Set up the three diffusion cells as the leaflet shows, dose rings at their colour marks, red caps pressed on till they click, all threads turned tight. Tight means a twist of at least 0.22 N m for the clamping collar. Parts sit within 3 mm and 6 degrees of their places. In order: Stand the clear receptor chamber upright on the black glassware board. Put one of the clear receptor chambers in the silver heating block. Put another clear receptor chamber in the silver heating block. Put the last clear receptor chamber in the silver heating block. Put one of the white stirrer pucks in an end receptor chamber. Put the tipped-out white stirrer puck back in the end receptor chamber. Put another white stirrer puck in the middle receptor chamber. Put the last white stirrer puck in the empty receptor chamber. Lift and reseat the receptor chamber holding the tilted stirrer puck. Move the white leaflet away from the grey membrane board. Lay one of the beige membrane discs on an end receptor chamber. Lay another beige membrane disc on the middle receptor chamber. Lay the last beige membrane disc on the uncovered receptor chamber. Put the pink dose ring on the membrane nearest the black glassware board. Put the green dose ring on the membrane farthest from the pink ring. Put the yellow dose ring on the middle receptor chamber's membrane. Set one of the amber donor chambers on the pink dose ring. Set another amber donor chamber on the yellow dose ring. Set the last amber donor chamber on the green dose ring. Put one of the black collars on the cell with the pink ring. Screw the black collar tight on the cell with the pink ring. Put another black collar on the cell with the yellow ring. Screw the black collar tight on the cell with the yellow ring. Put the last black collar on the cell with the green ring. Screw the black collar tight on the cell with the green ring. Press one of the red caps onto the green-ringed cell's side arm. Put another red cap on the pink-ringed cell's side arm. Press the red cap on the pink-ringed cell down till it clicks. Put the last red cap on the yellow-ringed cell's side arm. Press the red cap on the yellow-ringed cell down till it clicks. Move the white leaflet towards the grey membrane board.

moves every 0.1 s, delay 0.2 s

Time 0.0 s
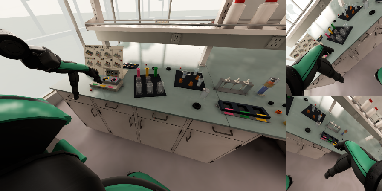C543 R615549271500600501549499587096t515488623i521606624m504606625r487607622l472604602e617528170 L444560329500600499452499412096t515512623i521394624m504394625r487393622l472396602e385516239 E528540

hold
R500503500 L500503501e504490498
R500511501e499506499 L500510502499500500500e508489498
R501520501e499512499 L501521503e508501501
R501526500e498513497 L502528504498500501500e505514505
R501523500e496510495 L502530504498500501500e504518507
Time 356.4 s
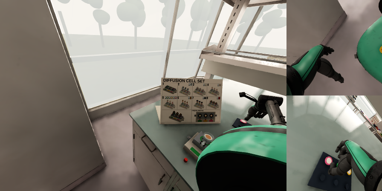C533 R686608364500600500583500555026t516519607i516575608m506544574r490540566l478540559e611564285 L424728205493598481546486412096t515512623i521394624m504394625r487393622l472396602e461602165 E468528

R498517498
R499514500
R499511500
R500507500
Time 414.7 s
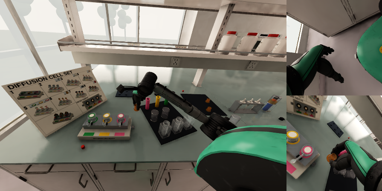C533 R497584355501600500471500596019t515531624i524566625m506563625r490543556l478541551e578572312 L424728205493598481546486412096t515512623i521394624m504394625r487393622l472396602e461602165 E468528

R469496489500489501500
R482497494500493501500
R490499497500496501500t502509498i499493498l500501500
hold
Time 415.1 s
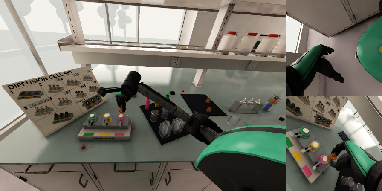C533 R479582349501600500454500589019t515531624i524566625m506563625r490543556l478541551e564574315 L424728205493598481546486412096t515512623i521394624m504394625r487393622l472396602e461602165 E468528

R499499499
R501499500
hold
hold
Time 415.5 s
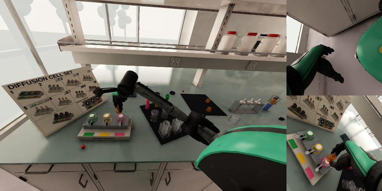C533 R476582348500600500451500587019t515530624i524565625m506562625r490543556l478542551e562575316 L424728205493598481546486412096t515512623i521394624m504394625r487393622l472396602e461602165 E468528

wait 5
R501501501
R502503501
R503504500499500501500
R503505500499500502500
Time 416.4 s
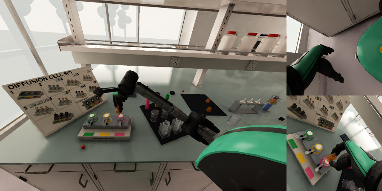C533 R477582348500600500451500587019t515530624i524565625m506562625r490543556l478542551e563575316 L424728205493598481546486412096t515512623i521394624m504394625r487393622l472396602e461602165 E468528

R503505500499500502500
R504505500499500502500
R504505500499500502500
R503505500
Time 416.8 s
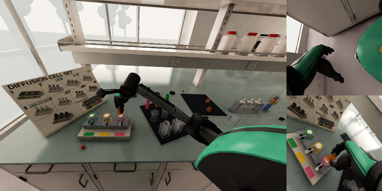C533 R478584349498600499451500587019t515530624i524565625m506562625r490543556l478542551e566576314 L424728205493598481546486412096t515512623i521394624m504394625r487393622l472396602e461602165 E468528

R501505500499500501500
R500506500
R500506500
R500506499t500510497
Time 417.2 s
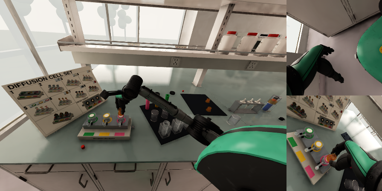C533 R479586349496600498451500587019t515530624i524565625m506562625r490543556l478542551e568577313 L424728205493598481546486412096t515512623i521394624m504394625r487393622l472396602e461602165 E468528

R500505499
R500505500
R500504500
R500503500
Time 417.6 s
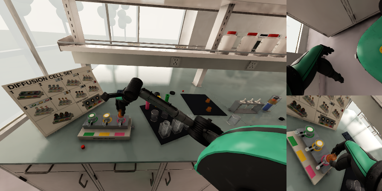C533 R479589348496600498451500587018t515530624i524565625m506562625r490543556l478542551e568578312 L424728205493598481546486412096t515512623i521394624m504394625r487393622l472396602e461602165 E468528

R500500500
hold
hold
hold
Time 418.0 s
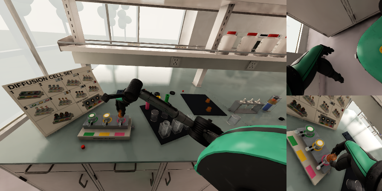C533 R479589349496600498451500587018t515530624i524565625m506562625r490543556l478542551e569578312 L424728205493598481546486412096t515512623i521394624m504394625r487393622l472396602e461602165 E468528

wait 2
Rt501507499i499495499m500498499
Rt500502500i500498500m500499500
R501500500t500499500i500501500m500501500
Ri500502500
Rt500499500i500502500m500502500
Rt500498500i500502500m500503500
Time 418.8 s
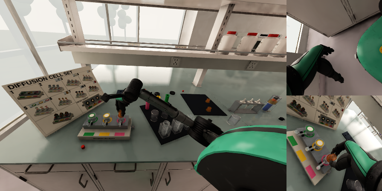C533 R479589349496600498451500587021t515529624i524566625m506563625r490543556l478542551e569578312 L424728205493598481546486412096t515512623i521394624m504394625r487393622l472396602e461602165 E468528

Rt500494500i500505500m500507500r500499501l500499501
Ri500505500m500507500r500499502l501498504
Ri500503500r500498506l500499503
Rr500499504l501498505
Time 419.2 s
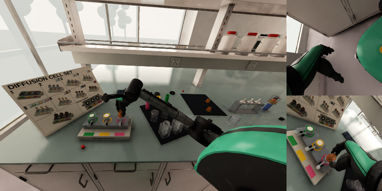C533 R479590348496600498451500587030t514525624i524570625m506569625r490543556l478541552e569578312 L424728205493598481546486412096t515512623i521394624m504394625r487393622l472396602e461602165 E468528

R500498500r500497504l500500503
R500493500t501499500r500499505l500500503
R500486500l500500502
R500482500r500501503
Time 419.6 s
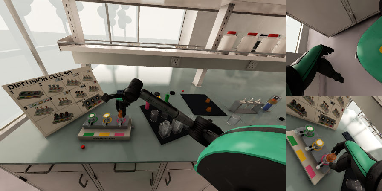C533 R479589349496600498451500587034t514523624i524572625m506572625r490540562l478540557e568577312 L424728205493598481546486412096t515512623i521394624m504394625r487393622l472396602e461602165 E468528

R500482500l501500501
R499488500l501500501
hold
Rl500499501
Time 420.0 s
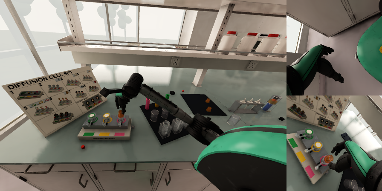C533 R479582349496600498451500587035t515522624i524572625m506572625r490540566l478540559e566575314 L424728205493598481546486412096t515512623i521394624m504394625r487393622l472396602e461602165 E468528

hold
R502499500500501500500t500497500i499502500m500503500
R508494502500505499500
R517490504500509499500i500502500
R532488508500511500500
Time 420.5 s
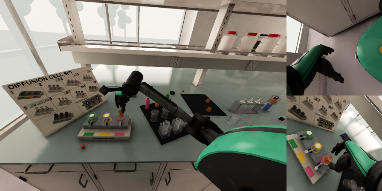C533 R479582349496600498452500588038t515521624i524573625m506574625r490540566l478539560e566575315 L424728205493598481546486412096t515512623i521394624m504394625r487393622l472396602e461602165 E468528

R546489512500512500500
R553491514500511499500
R555494514500510499500
R554496514500508499500
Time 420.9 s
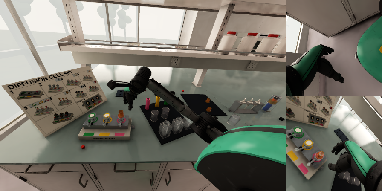C533 R494577352496600499467500594041t515519624i524575626m506575625r490540566l478539560e578572312 L424728205493598481546486412096t515512623i521394624m504394625r487393622l472396602e461602165 E468528

R554497514500508499500
R554498514500508499500
R554499515500508499500
R554500515500507499500
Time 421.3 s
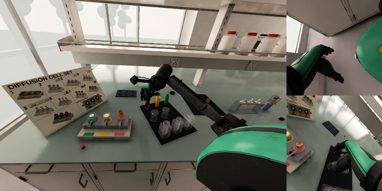C533 R516575358496600499478500598041t515519624i524575626m506575625r490540566l478539560e596566304 L424728205493598481546486412096t515512623i521394624m504394625r487393622l472396602e461602165 E468528

R554501515500507499500
R554502515500507499500
R555503515500507499500
R555504515500508499500
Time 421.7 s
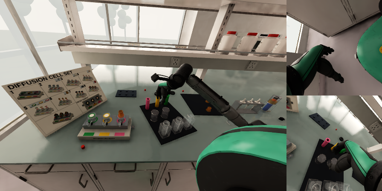C533 R536575363496600500487500599041t515519624i524575626m506575625r490540566l478539560e603566295 L424728205493598481546486412096t515512623i521394624m504394625r487393622l472396602e461602165 E468528

R555505515500508499500
R554505516500508499500
R554506516500508499500
R553508516500508498500
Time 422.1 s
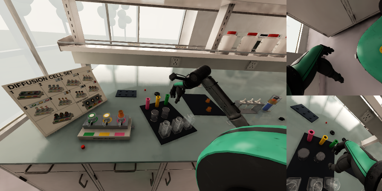C533 R559577369497600500497500600041t515519624i524575626m506575625r490540566l478539560e604573287 L424728205493598481546486412096t515512623i521394624m504394625r487393622l472396602e461602165 E468528

R553509515500508499500
R553509516500508499500
R553510516500509499500
R552512516500509499500
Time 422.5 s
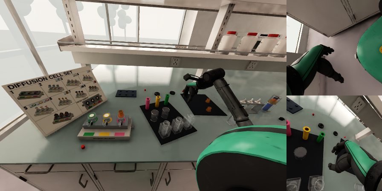C533 R584580376497600500510500600041t515519624i524575626m506575625r490540566l478539560e605576283 L424728205493598481546486412096t515512623i521394624m504394625r487393622l472396602e461602165 E468528

R552514516500510499500
R551515517501510499500e504493502
R551516517501511498500
R550519517500513498500
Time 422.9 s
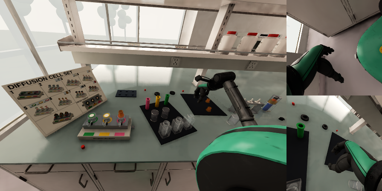C533 R605585382498600500523501597041t515519624i524575626m506575625r490540566l478539560e606574283 L424728205493598481546486412096t515512623i521394624m504394625r487393622l472396602e461602165 E468528

R548521517500514499500
R547524517500515499500
R545524517501516499500
R537520514501515498500
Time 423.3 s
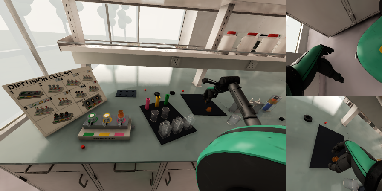C533 R626593389499600500540501592041t515519624i524575626m506575625r490540566l478539560e606570288 L424728205493598481546486412096t515512623i521394624m504394625r487393622l472396602e461602165 E468528

R527514510500512498500
R516508506500507499500
R508504503501504499500
R503501501501502499500
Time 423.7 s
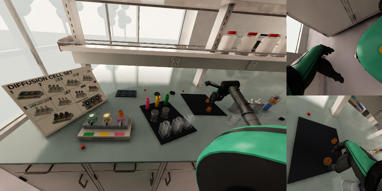C533 R640601394500600499556501583041t515519624i524575626m506575625r490540566l478539560e605566293 L424728205493598481546486412096t515512623i521394624m504394625r487393622l472396602e461602165 E468528

hold
hold
hold
hold
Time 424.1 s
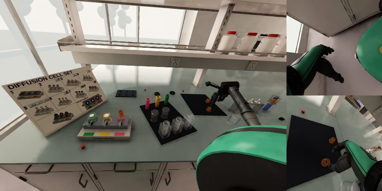C533 R642601394500600500558500581041t515519624i524575626m506575625r490540566l478539560e605566293 L424728205493598481546486412096t515512623i521394624m504394625r487393622l472396602e461602165 E468528

hold
hold
R499500500
R498500500
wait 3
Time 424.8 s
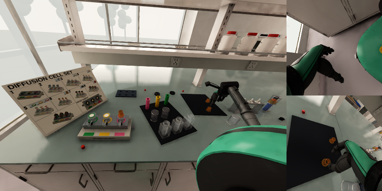C533 R641601394500600500558500581041t515519624i524575626m506575625r490540566l478539560e605566293 L424728205493598481546486412096t515512623i521394624m504394625r487393622l472396602e461602165 E468528

R499505497
R497512495
R497518495
R498520497
R499518499
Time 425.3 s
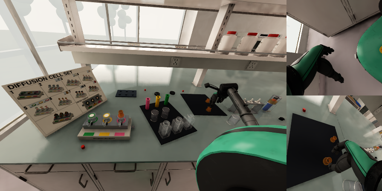C533 R641605393500600500558500581041t515519624i524575626m506575625r490540566l478539560e605568292 L424728205493598481546486412096t515512623i521394624m504394625r487393622l472396602e461602165 E468528

R500514499
R500508500
R500504500
hold
